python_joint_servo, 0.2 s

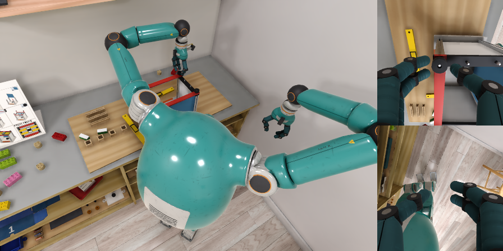R joints -18 139 36 130 128 -62 145, 298 -242 264, 3 1 -100, -6 -100 -1, 31, tips 0 -25 145, 12 23 147, -12 23 147. L joints 90 81 -68 105 -75 94 -74, 429 309 270, 0 -1 -100, -48 -88 1, 30, tips 0 24 145, 12 -23 146, -12 -23 147. Torso joints 488. Base. Camera -393 -124 1001, 56 23 -79, 48 -88 8
right.servo_j([-0.312, 2.433, 0.624, 2.260, 2.227, -1.088, 2.531])
right.gripper.move(0.031)
right.move_thumb(0.000, -0.025, 0.145)
right.move_index(0.012, 0.023, 0.147)
right.move_middle(-0.012, 0.023, 0.147)
left.servo_j([1.576, 1.420, -1.193, 1.832, -1.318, 1.644, -1.291])
left.gripper.move(0.030)
left.move_thumb(0.000, 0.024, 0.145)
left.move_index(0.012, -0.023, 0.146)
left.move_middle(-0.012, -0.023, 0.147)
torso.move(0.488)
base.move(0.000, 0.000, 0.000)

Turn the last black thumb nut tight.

right.servo_j([-0.298, 2.425, 0.624, 2.265, 2.226, -1.095, 2.536])
right.gripper.move(0.030)
right.move_thumb(0.000, -0.024, 0.145)
right.move_index(0.012, 0.023, 0.146)
right.move_middle(-0.012, 0.023, 0.146)
left.servo_j([1.626, 1.431, -1.247, 1.838, -1.306, 1.623, -0.777])
left.move_thumb(0.000, 0.024, 0.146)
torso.move(0.487)
